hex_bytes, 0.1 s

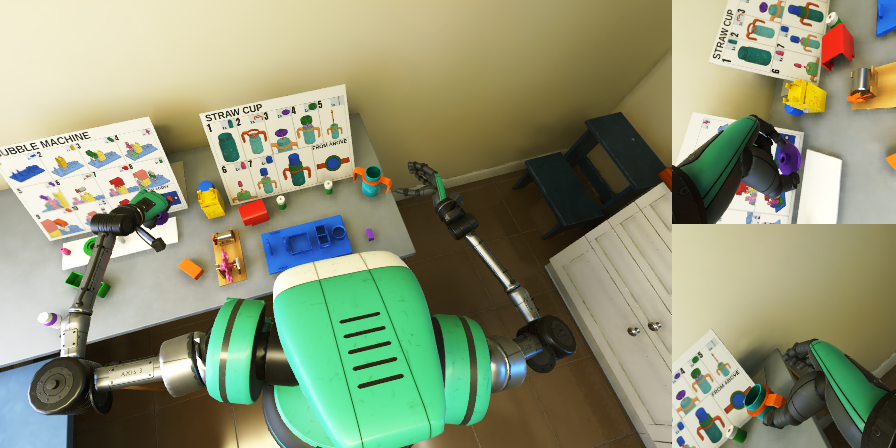R 213 926 606, -88 24 41, 42 0 91, 82, tips 15 -2 124, 21 95 125, 4 95 125, -12 96 122, -28 96 106. L -494 928 478, -31 94 16, -47 0 -88, 27, tips 15 -17 124, 15 -75 125, 6 -44 63, -10 -41 57, -21 -40 52. Base. Camera 1849, 0 90 44, 100 0 0

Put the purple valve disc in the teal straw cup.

80080080080080080026280080080080080080080080080080080080080080080088873B75B82F802899E0B8008008008008008008008008008008008007FC7F4803800800800
